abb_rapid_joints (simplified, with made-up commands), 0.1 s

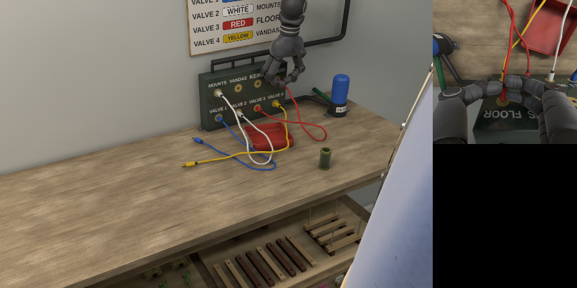R joints 97 68 -120 83 -61 1 42, 748 -710 131, 11 -5 -99, 43 90 1, 5, tips 0 -16 159, 15 9 159, -15 13 161. Torso joints 882. Camera 99 365 650, 57 -64 -52, -76 -65 -3
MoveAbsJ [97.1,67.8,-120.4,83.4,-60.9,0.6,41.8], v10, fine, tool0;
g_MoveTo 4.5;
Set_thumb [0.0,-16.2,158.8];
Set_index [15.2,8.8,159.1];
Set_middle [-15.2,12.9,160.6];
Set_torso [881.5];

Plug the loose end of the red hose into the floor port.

MoveAbsJ [97.2,67.1,-120.6,82.4,-61.8,1.8,40.5], v40, fine, tool0;
g_MoveTo 0.0;
Set_thumb [0.0,-8.2,154.8];
Set_index [15.2,4.8,157.1];
Set_middle [-15.2,4.9,156.6];
